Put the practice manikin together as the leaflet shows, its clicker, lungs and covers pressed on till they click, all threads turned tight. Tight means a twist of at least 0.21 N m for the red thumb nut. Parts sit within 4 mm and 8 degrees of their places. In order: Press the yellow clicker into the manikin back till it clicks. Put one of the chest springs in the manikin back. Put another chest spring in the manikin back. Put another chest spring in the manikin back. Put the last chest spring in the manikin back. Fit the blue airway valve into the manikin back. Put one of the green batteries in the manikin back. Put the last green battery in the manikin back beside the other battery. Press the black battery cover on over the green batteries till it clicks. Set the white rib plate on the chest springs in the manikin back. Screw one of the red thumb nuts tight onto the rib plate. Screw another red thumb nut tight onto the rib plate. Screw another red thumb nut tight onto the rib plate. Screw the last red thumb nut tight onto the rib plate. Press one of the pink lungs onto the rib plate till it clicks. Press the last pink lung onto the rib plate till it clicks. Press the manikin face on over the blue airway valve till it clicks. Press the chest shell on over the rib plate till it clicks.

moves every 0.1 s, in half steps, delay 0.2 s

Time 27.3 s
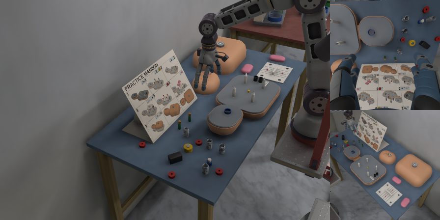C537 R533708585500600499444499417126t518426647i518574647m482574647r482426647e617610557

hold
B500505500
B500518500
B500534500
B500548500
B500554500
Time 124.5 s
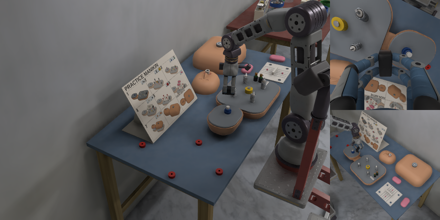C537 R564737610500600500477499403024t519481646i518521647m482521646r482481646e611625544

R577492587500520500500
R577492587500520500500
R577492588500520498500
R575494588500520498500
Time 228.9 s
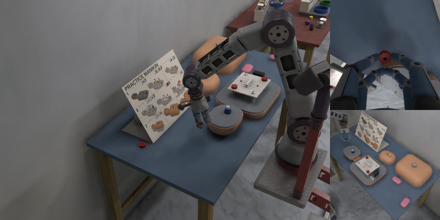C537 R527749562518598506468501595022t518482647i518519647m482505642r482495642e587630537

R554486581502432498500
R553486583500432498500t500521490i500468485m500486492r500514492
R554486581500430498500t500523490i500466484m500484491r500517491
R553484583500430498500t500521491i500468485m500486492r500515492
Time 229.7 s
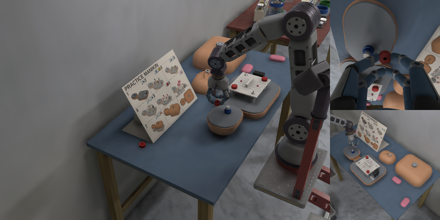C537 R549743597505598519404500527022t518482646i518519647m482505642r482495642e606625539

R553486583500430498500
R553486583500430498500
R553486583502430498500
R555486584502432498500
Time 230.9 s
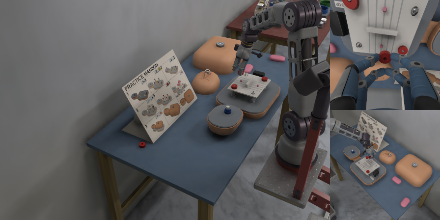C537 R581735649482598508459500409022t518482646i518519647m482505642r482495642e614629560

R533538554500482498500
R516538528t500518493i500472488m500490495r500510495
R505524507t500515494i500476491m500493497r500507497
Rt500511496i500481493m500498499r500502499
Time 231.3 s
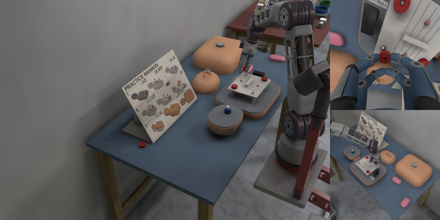C537 R590741663481598504479500402022t518482646i518519647m482505642r482495642e616635575

hold
R500500500t500512496
hold
hold
R500504500
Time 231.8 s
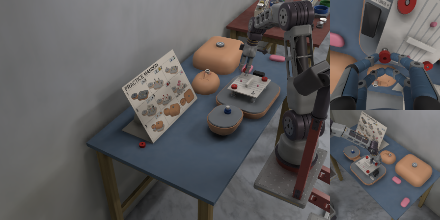C537 R590743663481598505479500402023t518481647i518520647m482506643r482493642e615636577

R500508500
R500510498
R500512498
R500512500
R500512502
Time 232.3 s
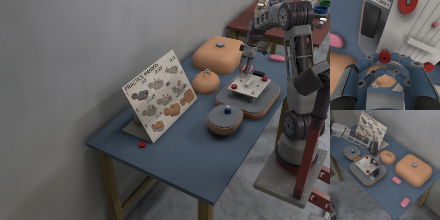C537 R590744663481598504479500402023t518481647i518520647m482506643r482493642e615637578

R500510500t500514495i500480493m500495498r500505498
Rt500516494i500476491m500492496r500508497
Rt500518493i500473489m500489495r500511495
Rt500520492i500470487m500486493r500514493
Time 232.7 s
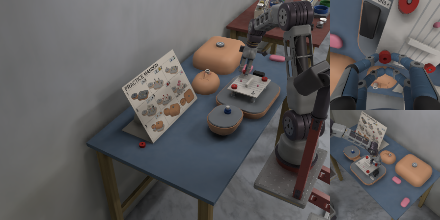C537 R590746663481598505479501402023t518481647i518520647m482506643r482493642e615637578

R500506500t500523490i500466483m500482490r500517490
R502500500t500524489i500464482m500481489r500518489
R502496500
R502502500i500465482r500518490
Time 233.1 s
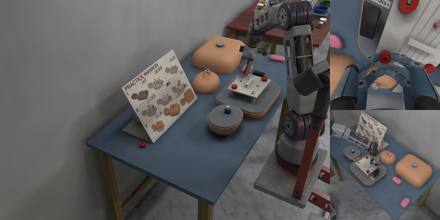C537 R591746663481598505479501402022t518482646i518520647m482505642r482494642e615637578

R500508500t500517493i500473489m500490495r500510496
R500510500t500511496i500482494m500498499r500502500
hold
hold
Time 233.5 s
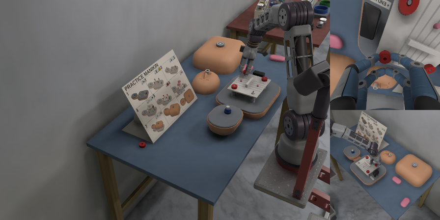C537 R591746663481598505479500402022t518482647i518519647m482505642r482495642e615637578

hold
R500504500
R500508500
R500510500
R500508500500504502500
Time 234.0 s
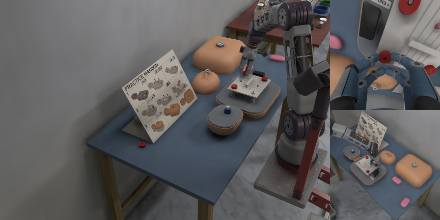C537 R591747663481598505479500402023t518481647i518520647m482506643r482494643e615637579

R500504502500522502500t500514495i500480493m500495498r500504498
R501504504500546500500t500516494i500477491m500492496r500507496
R503504507500574500500t501518493i500474489m500489495r500510495
R504504509502596500500t501521491i500470486m500485492r500514492
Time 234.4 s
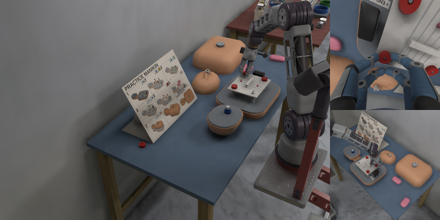C537 R591748663481598505473500404023t518481647i518520647m482506643r482494643e615637579

R506504510502606500500t500523489i500467484m500483490r500517490
R507504508502606502500t500524489i500466483m500482490r500518490
R509504506502602502500
R509502504502602500500i500465483m500482490r500518490
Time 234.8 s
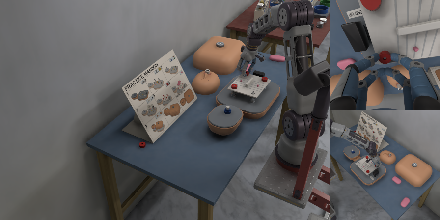C537 R592748665488598515424500436022t519481647i518519647m482505642r482495642e614636576

R509502504500602500500
R510502502502604500500
R510502500502606500500
R511502498502610500500
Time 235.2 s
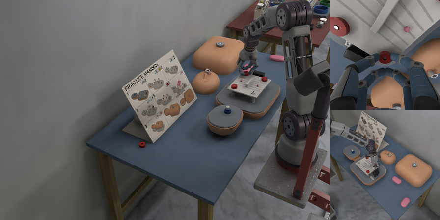C537 R594748666500598519400500501022t519482646i518519647m482505642r482495642e612635575

R511502496500614500500
R510502494502618500500
R510502492502620500500
R506502489502622500500
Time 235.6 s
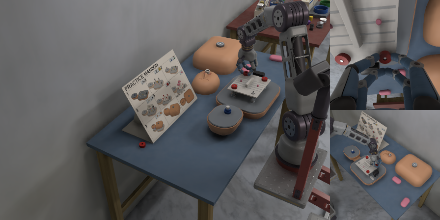C537 R597748665513598514428500569022t519482646i518519647m482505642r482495642e610637577

R505502489500622500500
R503502488500622500500
R501502488500622500500
R498502489500624500500
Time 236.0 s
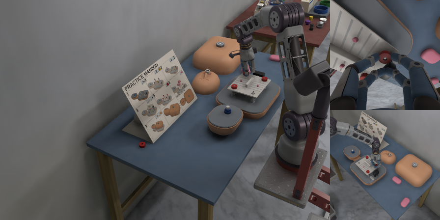C537 R597748662519598500503500600022t519482646i518519647m482505642r482495642e608640582

R496502489500624500500
R494504490500624500500
R493504492500622502500
R491502496500622502500
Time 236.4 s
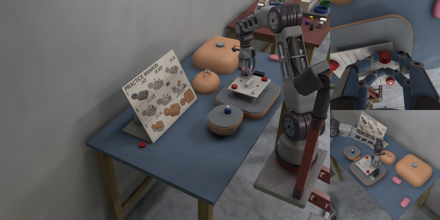C537 R596748660512598485577500564022t519482646i518519647m482505642r482495642e609643586

R490502498500622500500
R490504500498624500500
R489504502500624502500
R491502504500624502500
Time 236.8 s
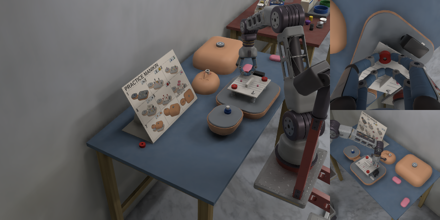C537 R594748659497598481599500485022t519482646i518519647m482505642r482495642e612643587

R492502507500622502500
R494504507500604502500
R497504505500576502500
R498502502500544502500
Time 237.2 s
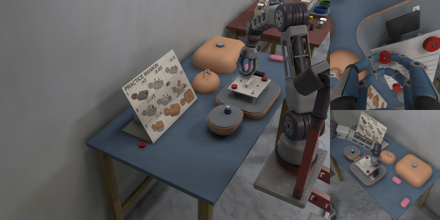C537 R591748661483598490554500416021t519482646i518519647m482505642r482495642e614641584

R498502500500520500500t499524489i501465483
Ri501465483
Ri501465483
Rt500523489i501467483m500483490r500517490
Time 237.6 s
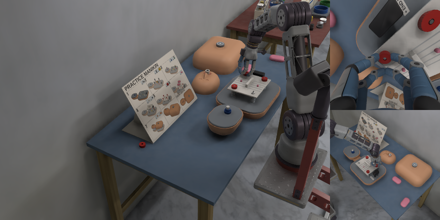C537 R591748662481598496520500402021t519482646i518519647m482505642r482495642e615639582

Rt500511496i501483494m500491496r500509496
R498504498500498502500t501500500i500499500m500499500r500501500
R498504498500496502500t500499500i500501500m500501500r500499500
R498504500500496500500
R498502498498488500500t499500500i500501500m500500499r500499500
R501502496498476500500t500499500i500501500m500501500r500499500
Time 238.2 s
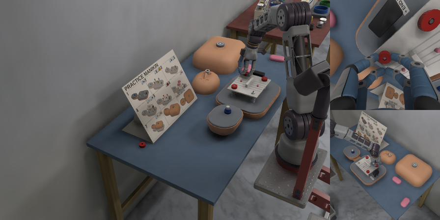C537 R591748662480598496521501402025t519479647i518520647m482507643r482493643e615639582

R501500494500448500500t500495500i500504500m500506501r500494501
R504498491500412500500t500492499i500506499m500515502r500486502
R506496489500386500500t500492499m500516503r500485503
R510498492498378498500t500497500i500503500m500513503r500487503
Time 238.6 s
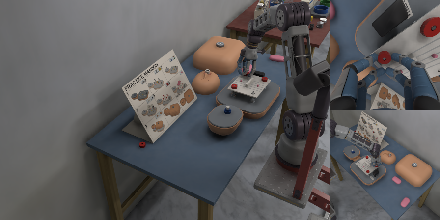C537 R591749661482598492539500408029t519477647i518522647m482508643r482491643e615640583

R511496494500378498500t500502500i500501500
R513498497498378500500m500504501r500496501
R513498497498378500500
R512500503500378498500r500498500
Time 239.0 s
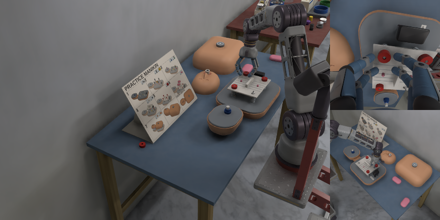C537 R593748659493598482594500466040t519471646i518527647m482524646r482476646e612642587

R513498505500378500500
R512500509498378500500r500499500
R510500510498378498500
R506498511500378498500
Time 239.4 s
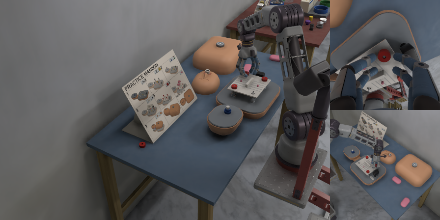C537 R596748659509598483587500549038t519473646i518527647m482526646r482474646e610643587

R504500511500378500500
R501500513500378500500
R499500514500378500500
R495500513500378498500
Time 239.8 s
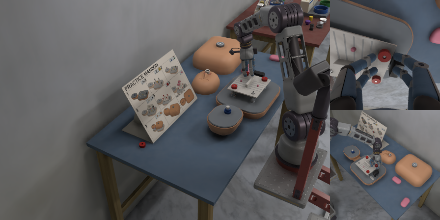C537 R598748662519598496520500598038t519473646i518527647m482526646r482474646e608641583

R494500511500378498500
R492500508500380498500
R490498508498386500500
R490500506498392500500
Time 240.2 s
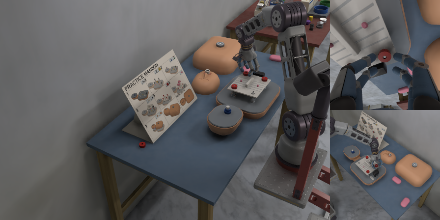C537 R597748665516598512439500579038t519473646i518527647m482526646r482474646e609637578

R489500504500396500500
R490500500500398498500
R488500499500398498500
R488500497500398500500
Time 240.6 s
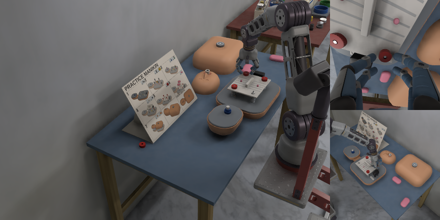C537 R595748666503598520401500515038t519473646i518527647m482526646r482474646e612636575

R489502495498398500500
R492500492498396498500
R492500490500392498500
R494500490500396500500
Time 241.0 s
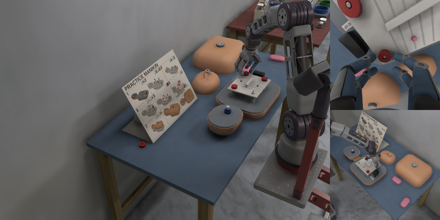C537 R592748666489598517415500447038t519473646i518527647m482526646r482474646e614636575

R495502493500416500500
R499500496500442500500
R499500496500470500500
hold
